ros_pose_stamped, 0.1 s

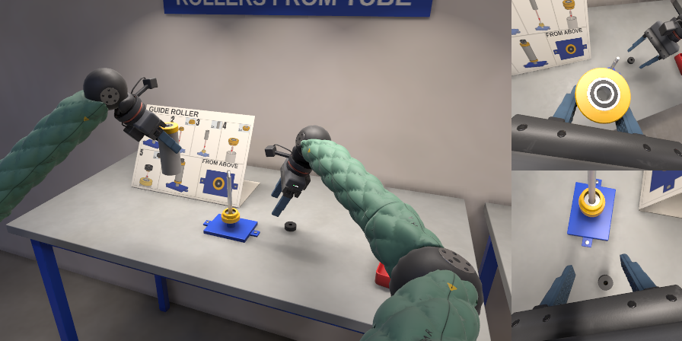R 975 141 102, -8 44 -89, 88 45 15, 72. L 820 365 287, 60 -23 -77, -36 -93 0, 49. Base. Camera 128 -257 633, 80 43 -42, 48 -88 -1
right_pose: {position: {x: 0.9750, y: 0.1406, z: 0.1018}, orientation: {x: -0.492, y: -0.840, z: -0.175, w: 0.149}}
right_gripper: {position: 0.0720}
left_pose: {position: {x: 0.8202, y: 0.3646, z: 0.2872}, orientation: {x: 0.924, y: -0.174, z: 0.336, w: 0.061}}
left_gripper: {position: 0.0492}
base: {forward: 0.0000, left: 0.0000, turn_left: 0.000}

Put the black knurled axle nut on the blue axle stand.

right_pose: {position: {x: 0.9853, y: 0.1303, z: 0.1007}, orientation: {x: -0.437, y: -0.881, z: -0.139, w: 0.117}}
left_pose: {position: {x: 0.8243, y: 0.3609, z: 0.2881}, orientation: {x: 0.923, y: -0.174, z: 0.337, w: 0.061}}
left_gripper: {position: 0.0392}
base: {forward: 0.0000, left: 0.0001, turn_left: 0.000}
